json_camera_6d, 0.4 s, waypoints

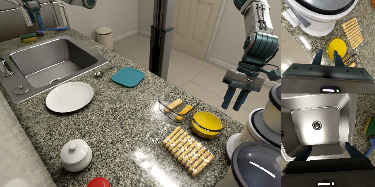R -584 -398 965, -1 74 67, -71 -48 52, 110. L 312 44 587, -22 90 38, -97 -15 -21, 36. Camera 526, 1 -74 -67
{"right": {"position": [-0.584, -0.398, 0.965], "rotation": [-0.709, 0.468, -0.528, -0.705, -0.478, 0.524], "gripper": 0.110}, "left": {"position": [0.312, 0.044, 0.587], "rotation": [0.132, 0.410, -0.903, -0.966, -0.151, -0.210], "gripper": 0.036}}

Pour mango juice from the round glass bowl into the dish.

{"right": {"position": [-0.584, -0.398, 0.964], "rotation": [-0.709, 0.467, -0.528, -0.705, -0.477, 0.524], "gripper": 0.110}, "left": {"position": [0.305, 0.083, 0.610], "rotation": [0.131, 0.409, -0.903, -0.966, -0.151, -0.208], "gripper": 0.036}}
